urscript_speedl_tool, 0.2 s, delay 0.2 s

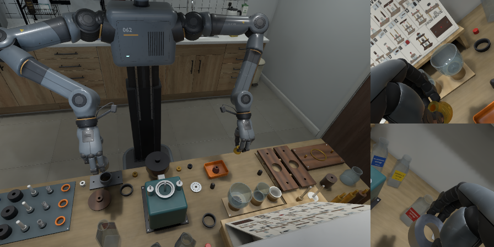R -250 621 449, 0 100 0, 26 0 -97, 51, tips 16 13 123, 27 80 125, 6 80 124, -14 43 56. L 310 713 639, 1 100 -1, -26 1 97, 13, tips 17 -32 123, 25 -63 124, 6 -62 125, -13 -42 56. Base. Camera 915, 6 68 73, 100 -8 0

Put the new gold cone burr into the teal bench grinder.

speedl(in_tool([0.000, 0.000, 0.000, 0.00, 0.00, 0.00]), a=5) # right
rq_move(158) # right
set_thumb([0.000, 0.000, 0.000]) # right
set_index([0.000, 0.000, 0.000]) # right
set_middle([0.000, 0.000, 0.000]) # right
set_ring([0.000, 0.000, 0.000]) # right
speedl(in_tool([0.193, -0.070, -0.096, 0.00, 0.00, 0.00]), a=5) # left
rq_move(254) # left
set_thumb([0.000, 0.000, 0.000]) # left
set_index([0.000, 0.000, 0.000]) # left
set_middle([0.000, 0.000, 0.000]) # left
set_ring([0.000, 0.000, 0.000]) # left
set_base([0.000, 0.000, 0.00])
